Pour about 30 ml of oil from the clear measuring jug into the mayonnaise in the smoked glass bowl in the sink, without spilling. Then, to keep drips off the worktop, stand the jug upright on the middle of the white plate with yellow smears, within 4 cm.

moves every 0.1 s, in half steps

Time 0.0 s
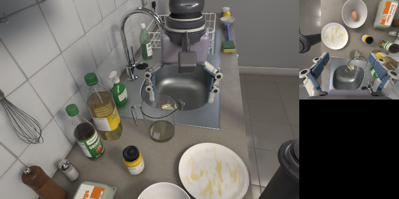C541 R507567326493599492401494512106

R500500500500500500487
R498504508497502499500
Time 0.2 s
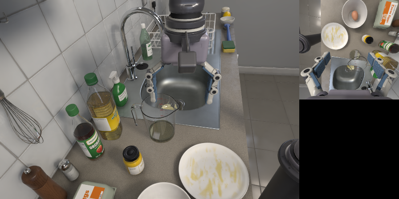C541 R507567326493599492401494512094

R491508521495506498478
R482516539491508496500
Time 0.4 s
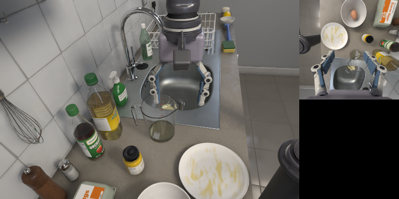C541 R506568329493599489401495515079

R475524554487512493483
R467528570483514493500
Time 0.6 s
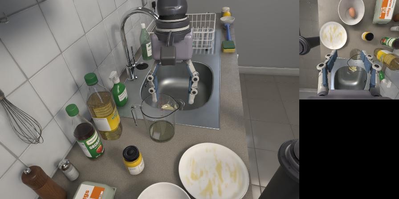C541 R503571336496599484402499520066

R463532579479514495483
R460534585478514496500
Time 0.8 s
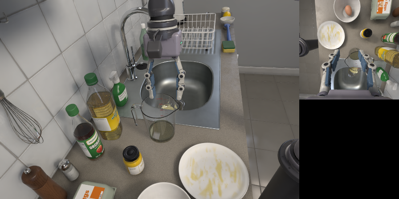C541 R499575344496597476403502525052

R458536586478512496484
R458536586478510498500
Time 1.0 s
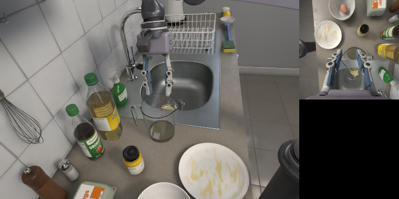C541 R494578354496595468404506528039

R458538586478508501485
R460536585477504503500
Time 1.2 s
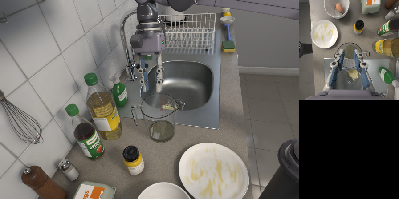C541 R489582363495591460405508530026

R460536585478504505500
R458536586479502507500
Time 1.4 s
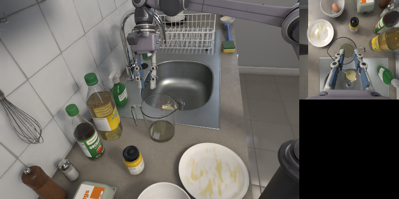C541 R485586372493587452405509531026

R458538582478500510500
R458540570480498509500
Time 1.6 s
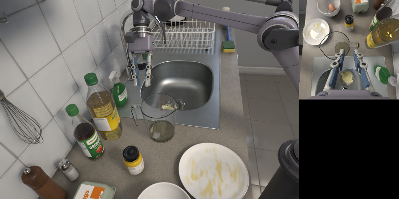C541 R480590381490583445405508529026

R460542556482494510500
R465540537486494508500
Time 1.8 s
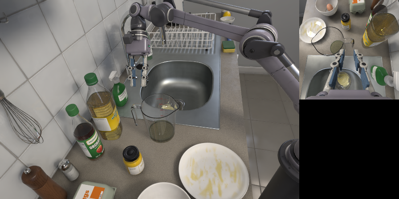C541 R476595386489579440404507527026

R475532520490496507500
R484520509
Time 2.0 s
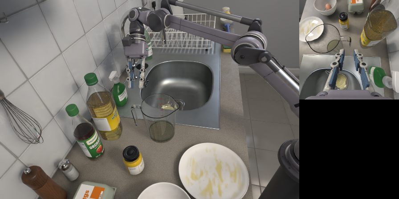C541 R474598388488577437403505525026

R492508502498498501500
hold
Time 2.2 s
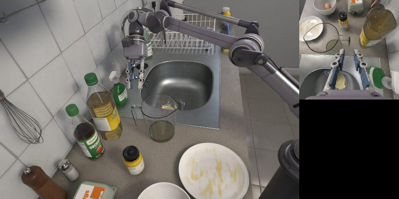C541 R473598388488576436403505524026

hold
R502500499
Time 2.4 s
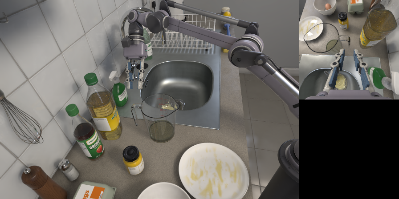C541 R473598388488576436403505524026

R499510494
R498520488
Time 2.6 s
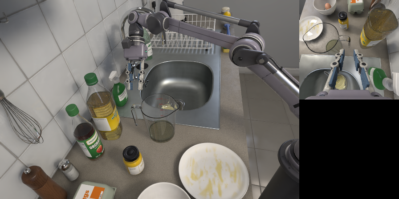C541 R473600387488576436403506524026

R495530478
R494540472
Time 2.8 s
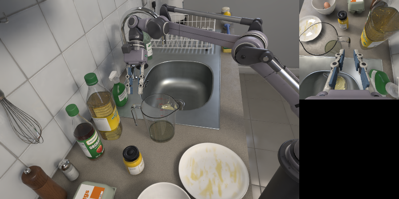C541 R472603384488576436403506524026

R492550464
R492554459500502500500
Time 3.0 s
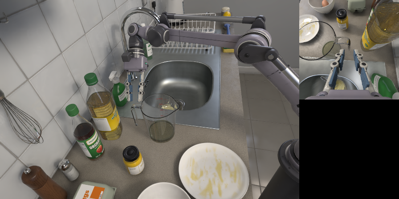C541 R472608382488576436403505525026

R491554457
R492550461
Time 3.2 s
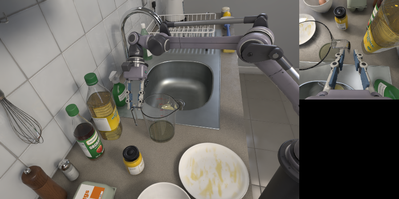C541 R471615376488576436403505525026

R493542465
R494534472
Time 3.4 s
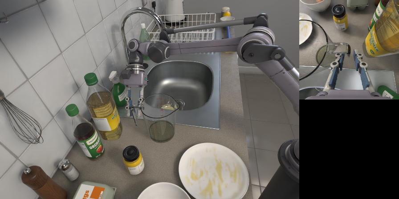C541 R470619372488576436403505525026

R497524481
R498514488
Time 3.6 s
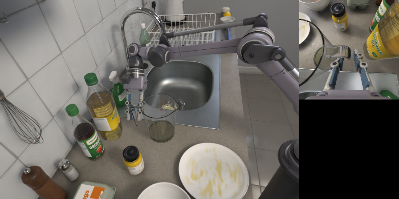C541 R470622370488576436403505525026

hold
hold
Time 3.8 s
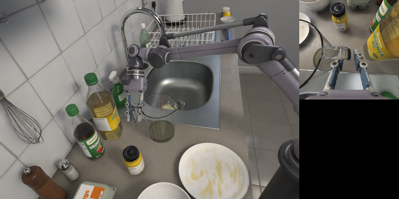C541 R470622370488576436403506525026

hold
hold
R500500500500500500474
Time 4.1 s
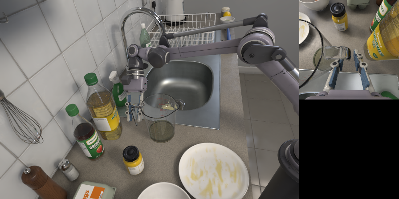C541 R470622370488576437403506525026

hold
hold
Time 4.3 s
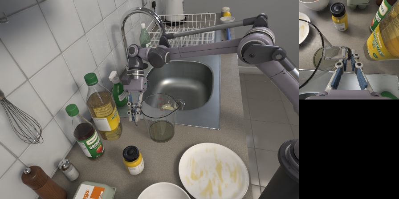C541 R470622370488576437403505525009

R500500500
R500498500
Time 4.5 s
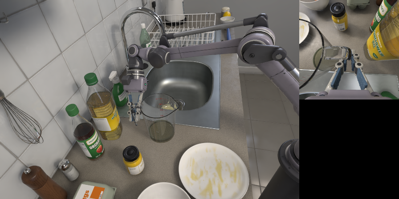C541 R470622370487576437403505525009

R500488500
R500476500
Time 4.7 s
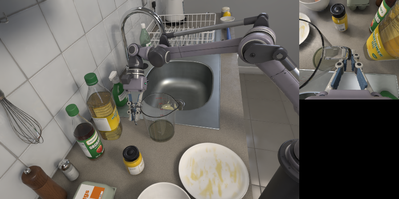C541 R470620370487576437403505525009

R500464500
R501456502
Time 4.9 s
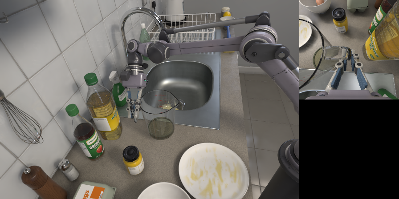C541 R470616370487576437403505525009

R500462500
R500472500
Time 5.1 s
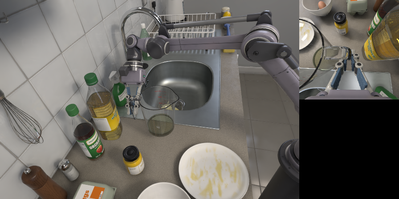C541 R470613370487576437403505525009

R500486500
hold
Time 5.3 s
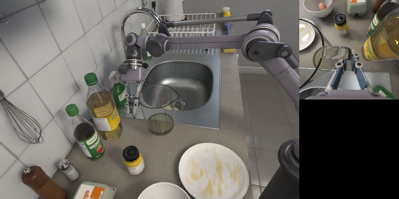C541 R470612370487576437403505525009

hold
R505496509501504502500
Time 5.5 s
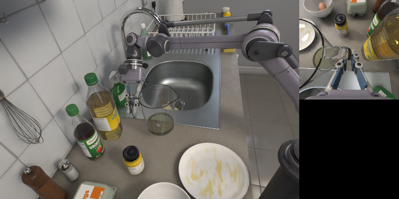C541 R470612370487576437403505526009

R510492522502510504500
R516488537504518507500
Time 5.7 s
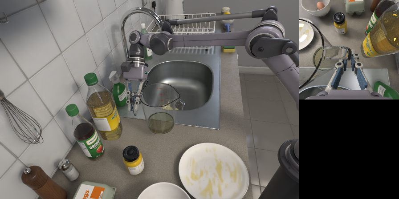C541 R471611373482577438405502530009

R520484546504522512500
R526480556506528515500
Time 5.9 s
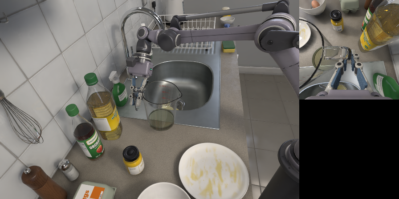C541 R473609379472576442408496539009

R526480561508530514500
R528480564509530513500
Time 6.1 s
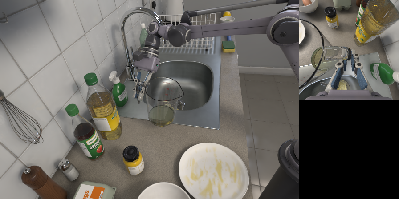C541 R476607385461576448414489549009

R527480563510530515500
R528478564510532515500
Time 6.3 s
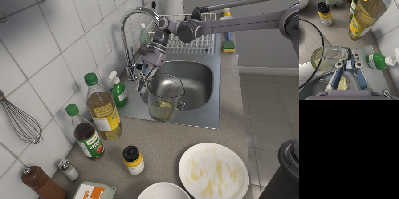C541 R479605392451575457421481558009

R527480563511530512500
R528482564513530511500
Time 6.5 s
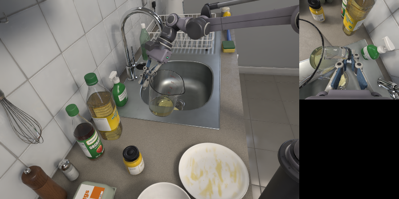C541 R482603399443574466429475566009

R530482563514532513500
R530484563514532513500
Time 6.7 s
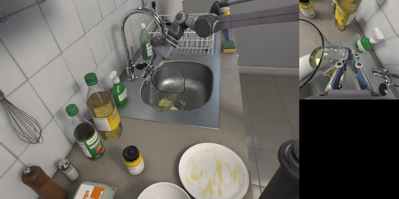C541 R485601406435573478439468572009

R530488559515530510500
R529494557515530508500
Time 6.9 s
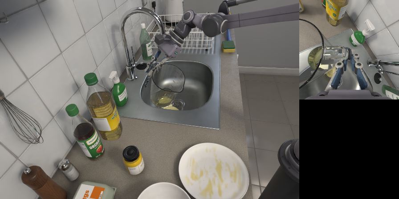C541 R488600413430571489449461576009

R528498555516532509500
R529506553516532509500
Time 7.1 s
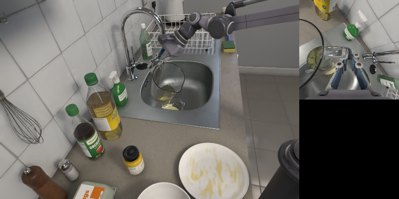C541 R491600419427568503460454579009

R529512550517530507500
R528520548518530504500
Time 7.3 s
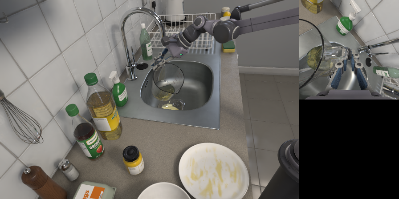C541 R494602424426566516470447580009

R529524546519530506500
R528530544519530506500
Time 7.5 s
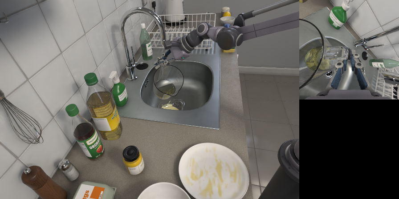C541 R497605429427562529481441578009

R529534546520530503500
R530536547519530501500
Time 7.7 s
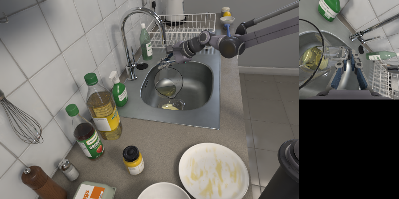C541 R500609434430558542490434575009

R533536548518530499500
R535536552520530498500
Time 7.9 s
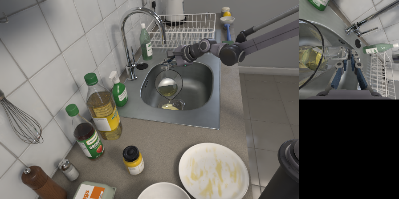C541 R504613440435554553499429571009

R536536553521530498500
R538536557521530498500
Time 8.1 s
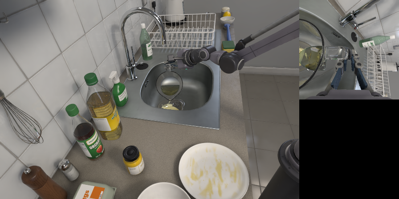C541 R507617446442549565506423564009

R539536556519530497500
R535532552516526496500
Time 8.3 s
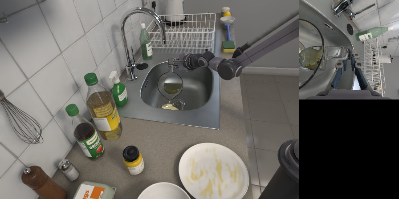C541 R512621452450545574511419557009

R531526545515522494500
R522520532512516496500
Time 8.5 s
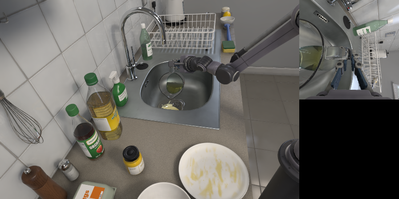C541 R514623455455542579513416552009

R515512519506510499500
R507506510502506499500
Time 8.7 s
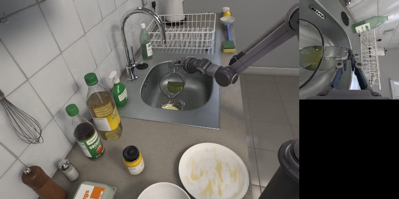C541 R515624458458540582515414549009

hold
hold
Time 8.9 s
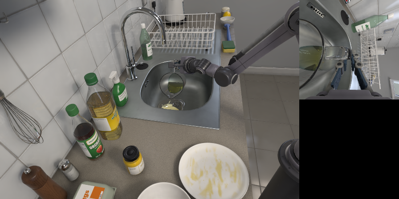C541 R516624458459540582515414549009

hold
R497496490508500498500
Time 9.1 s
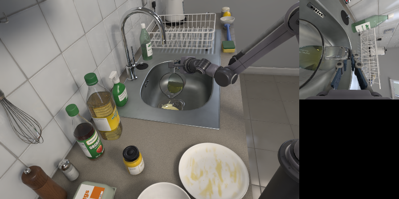C541 R516624458459539582515414549009

R494490481516500496500
R494488476519500494500
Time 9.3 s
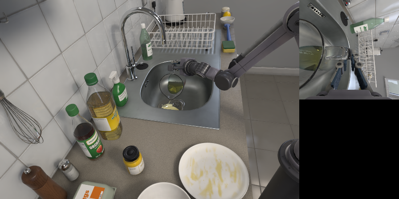C541 R515623455460534585513410542009

R495490478519500494500
R494490481518500495500
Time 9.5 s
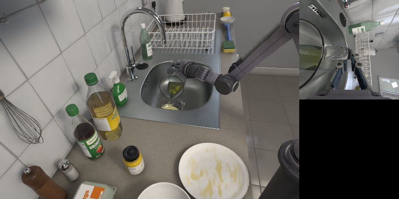C541 R514622453460528587511407535009

R494490485512500496500
R495494491506500499500
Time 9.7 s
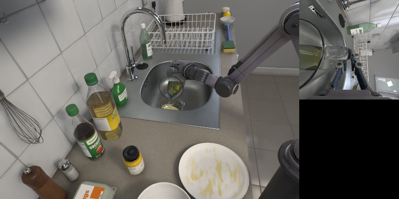C541 R514621452461526588510406532009

hold
hold
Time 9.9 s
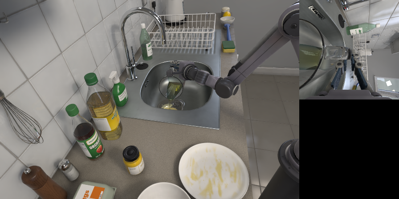C541 R514621451461525589510406531009

hold
hold
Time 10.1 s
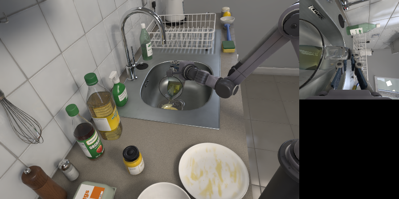C541 R514621451461525589510406531009

hold
hold
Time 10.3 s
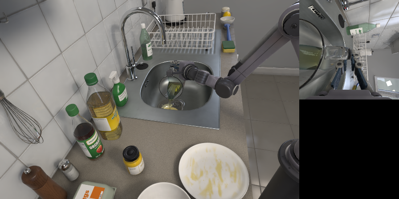C541 R514621452461525589510406531009

hold
hold
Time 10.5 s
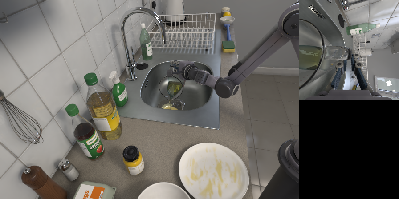C541 R514621452461525589510406531009

hold
hold
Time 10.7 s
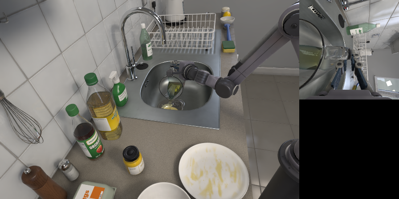C541 R514621452461525589510406531009

hold
hold
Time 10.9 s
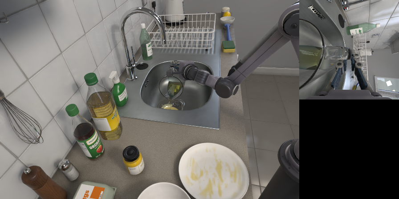C541 R514621452461525589510406531009

hold
hold
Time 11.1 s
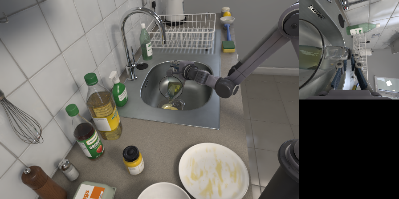C541 R514621452461525589510406531009

R501498497504500498500
R500496496
